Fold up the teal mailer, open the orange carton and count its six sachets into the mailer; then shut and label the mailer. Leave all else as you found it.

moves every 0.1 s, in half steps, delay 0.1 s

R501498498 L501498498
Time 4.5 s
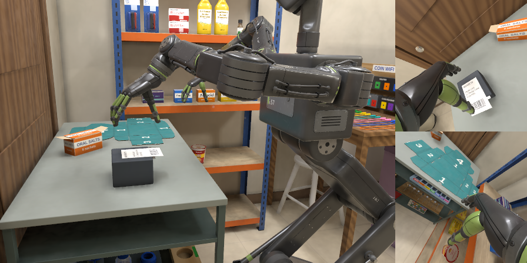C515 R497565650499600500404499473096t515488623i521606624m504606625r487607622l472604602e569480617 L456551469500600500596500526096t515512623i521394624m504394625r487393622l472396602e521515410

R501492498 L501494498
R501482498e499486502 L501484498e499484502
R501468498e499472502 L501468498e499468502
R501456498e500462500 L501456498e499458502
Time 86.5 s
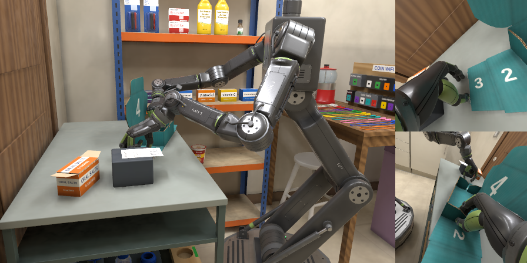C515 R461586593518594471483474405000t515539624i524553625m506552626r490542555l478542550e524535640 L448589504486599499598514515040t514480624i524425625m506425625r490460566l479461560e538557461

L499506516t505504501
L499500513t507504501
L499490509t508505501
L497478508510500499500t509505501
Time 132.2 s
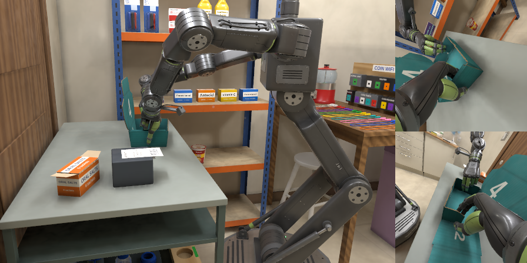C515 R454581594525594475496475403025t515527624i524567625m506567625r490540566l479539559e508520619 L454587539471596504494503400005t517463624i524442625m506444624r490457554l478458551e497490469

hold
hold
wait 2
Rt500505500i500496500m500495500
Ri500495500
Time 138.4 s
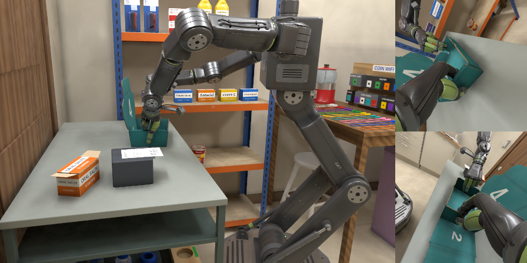C515 R455581594511596474500474403000t516540624i523554626m506554625r490542556l478541551e519530638 L454587539471596505493503400005t516463625i523442625m507444625r490457555l478458551e497490469

R514498511500504500500 L507500512t500487495m499506497 B503499507
R518498516500504500500 L508500517500504500500i499507497 B505499511
R521498523499506502500 L509500523500506500500 B506498515
R524498525499508502500 L512500526500508500500 B507498518
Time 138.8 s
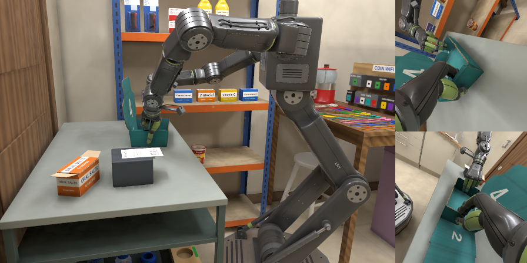C515 R455581594511596474500474403000t516540624i523554626m506554625r490542556l478541551e519532643 L454587539471596505493503400005t517463624i523442625m506444624r490457555l478458551e496490469

R528498527500506500500 L513498527500508500500 B507498519
R528498527500506500500 L513498527500508500500 B507498519
R529498526500508500500 L514498526500508500500 B507498519
R525498523500508500500 L513498525501506498500 B507498517
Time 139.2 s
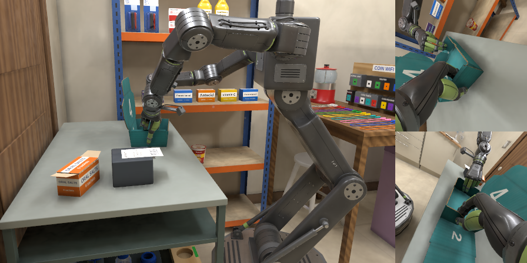C515 R455581594511596474500474403000t516540624i523554626m506554625r490542556l478541551e518534649 L454587539471596504493502400005t517463624i523442625m506444624r490457555l478458551e497490469

R521498518 L510498521501504498500 B506499514
R516496512500502500500 L507500514500504500500 B504499510
R510498506500502500500 L506500506 B502499506
hold
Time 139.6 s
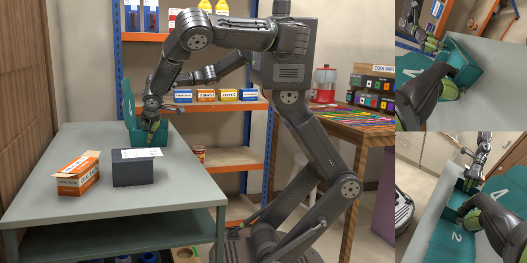C515 R455581593511596474501474403000t516540624i523554626m506554625r490542556l478541551e516535652 L454587539471596504494503400005t517463624i523442625m506444624r490457555l478458551e497490469

hold
L501498498
hold
R499500497500502496500 L501502498
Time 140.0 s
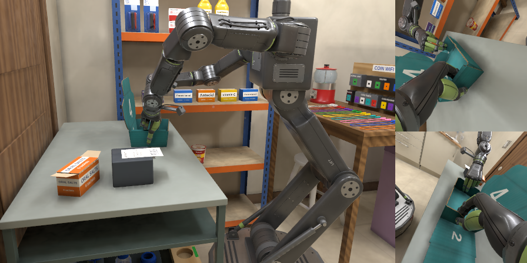C515 R455581594511596474500474403000t516540624i523554626m506554625r490542556l478541551e516535652 L454587539471596504494502400005t517463624i523442625m506444624r490457555l478458551e497490469

R498504496501502487500 L503504499
R498508496501502484500 L503506499
R495512497501502484500
R496516500502500485500
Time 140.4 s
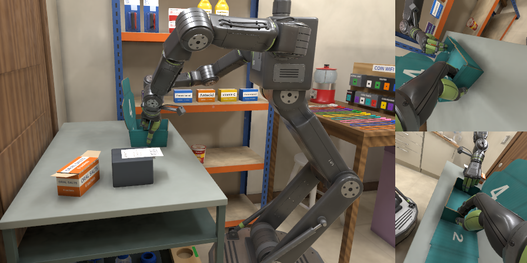C515 R454582593519595474496475403000t515540624i523554626m506554625r490542556l478541551e514534649 L454587539471596504494503400005t517463624i523443625m506445624r490457555l478458551e497490469

R498518499502500489500
R503518499502500494500
R504520500
R506524502t500508497i499494497r500501500
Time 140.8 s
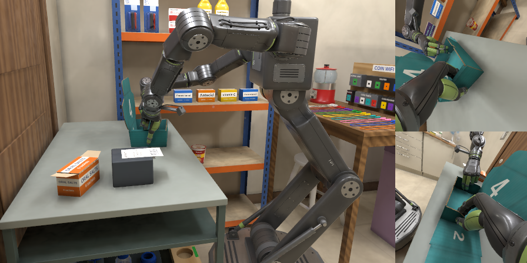C515 R453584593526593474495475403000t515541624i523554626m506555625r490542556l478541551e510534644 L454587539471596504494503400005t517463624i523443625m506445624r490456555l478458551e497490469

R506526502
R506524502t500506498i499492497m499492496
R506524502t500508497i498494498m499493497
hold
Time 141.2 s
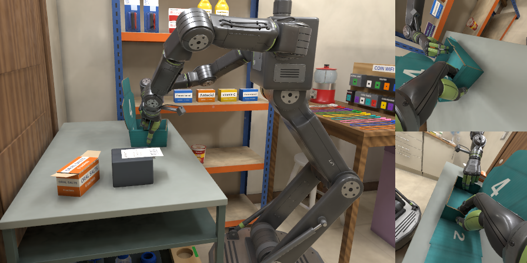C515 R453585593525593474495474403000t516543623i523555625m506556626r490543556l478541551e510534644 L454587539471595504494503400005t517463624i523443625m506445624r490456555l478458551e497490470

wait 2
R508526503
R511530502
R511534502
R512536503
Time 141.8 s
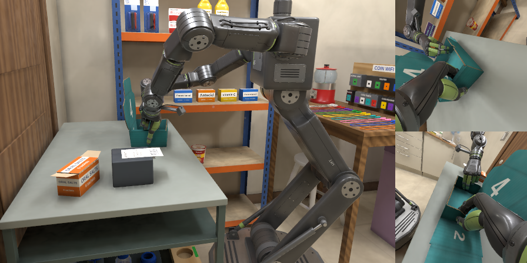C515 R454585593524593474495474404000t515543622i523555626m506557626r490543556l478541551e510535644 L454587539471595504494503400005t517463624i523443625m506445624r490456555l478458551e497490470

hold
hold
hold
R512536503
R515538502 Lt501486495i499505499
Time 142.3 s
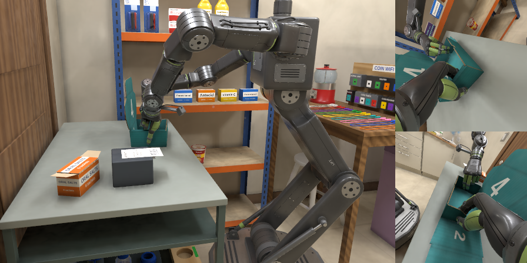C515 R454585593523594473496474404000t515544622i523555626m506557626r489543556l478541551e511535644 L454587539471595504494503400005t517463624i523443625m506445624r490456555l478458551e496490470

R517540504
R518538505
hold
hold
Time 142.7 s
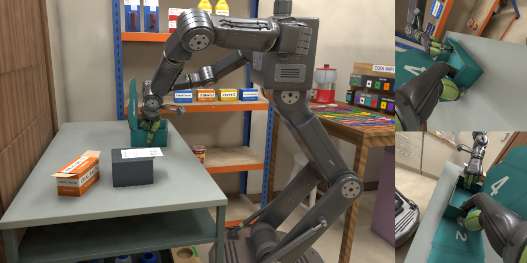C515 R455586593522594473496474404000t512544622i523555626m506557626r489543557l478541551e512536645 L454587539471595504494503400005t517463624i523443625m506445624r490456555l478458551e496490470

hold
R512530503505498484500
R514528504506498480500
R514528504506500483500
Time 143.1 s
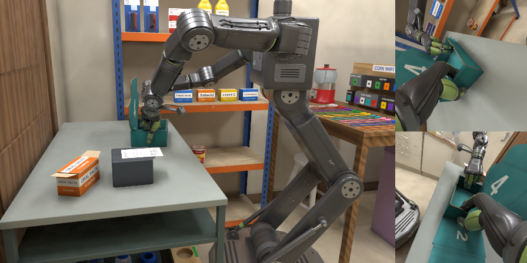C515 R455586593525593473495474404000t512544622i523555626m506557626r489543557l478541550e511536644 L454587539471595504494503400005t517463624i523443625m506445624r490456555l478458551e496490470

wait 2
Lt501482493i498508497m500507497
L501508498t503470486i498514494m499513493r500501502l501501501
L501514498t504462478i497518491m499517490
L501522498t504461478i497518491r500501501
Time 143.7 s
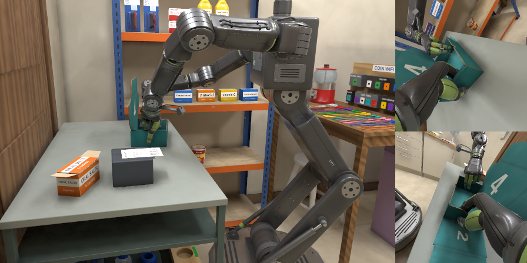C515 R455586593526593474494474404000t512544622i523555626m506557626r489543557l478541550e511536644 L454587539471595504494503400004t517463624i523443625m506445624r490457555l478458551e496490470

R512530503 L503530499i497518492m499518490
L502536497i498518492m500516491r500500501
L502538497
Ll500499500
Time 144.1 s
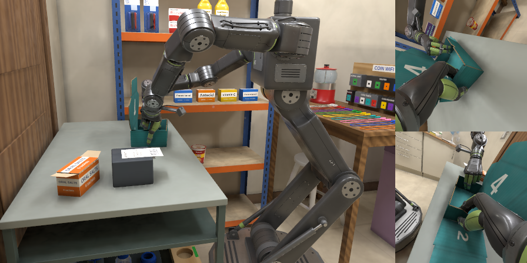C515 R455586593526593474494474403000t511544622i523555626m506557626r489543557l478541550e511535644 L454587539469595504494502400003t517463624i522444624m507446624r490457554l478459551e496491470

L502540497
hold
hold
L504540498498500496500t502466483i500514494m497513493
L504542498t501471486i500512495m498511494
